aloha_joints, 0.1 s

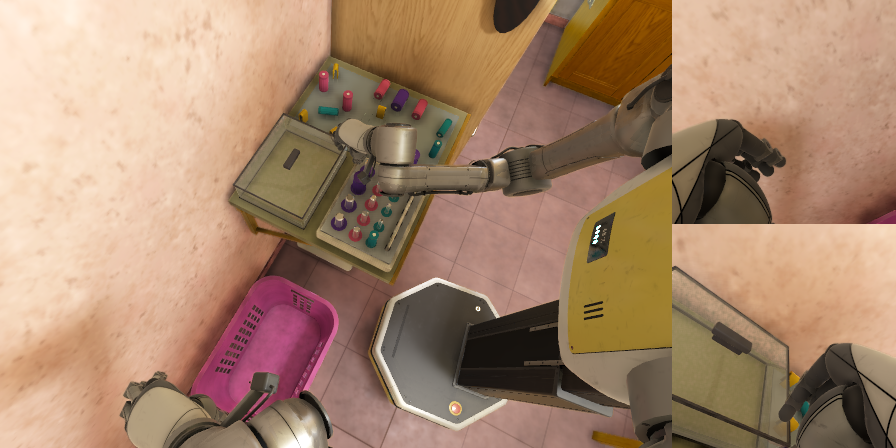R joints 7 13 -26 109 -23 -86 47, 556 -260 146, 4 -18 -98, 92 -38 10, 21, tips 14 25 134, 16 77 135, 7 47 80, -11 44 71. L joints 24 50 -11 130 41 -98 41, 579 346 380, 0 0 -100, -100 0 0, 104, tips 9 10 133, 25 -112 135, 6 -113 135, -11 -113 131. Torso joints 910. Base. Camera 426 245 950, 10 -36 -93, -93 -35 3
[0.412, 0.864, -0.184, 2.261, 0.709, -1.710, 0.723, 1.00, 0.009, 0.010, 0.133, 0.025, -0.112, 0.135, 0.006, -0.113, 0.135, -0.011, -0.113, 0.131, 0.115, 0.235, -0.452, 1.897, -0.403, -1.506, 0.820, 0.20, 0.014, 0.025, 0.134, 0.016, 0.077, 0.135, 0.007, 0.047, 0.080, -0.011, 0.044, 0.071, 0.910, 0.000, 0.000, 0.000]

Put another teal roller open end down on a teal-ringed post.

[0.412, 0.864, -0.184, 2.261, 0.710, -1.711, 0.723, 1.00, 0.009, 0.010, 0.133, 0.025, -0.112, 0.135, 0.006, -0.113, 0.135, -0.011, -0.113, 0.131, 0.167, 0.231, -0.356, 1.776, -0.398, -1.473, 0.916, 0.20, 0.014, 0.025, 0.134, 0.016, 0.076, 0.135, 0.007, 0.047, 0.080, -0.011, 0.043, 0.071, 0.910, 0.000, 0.000, 0.000]
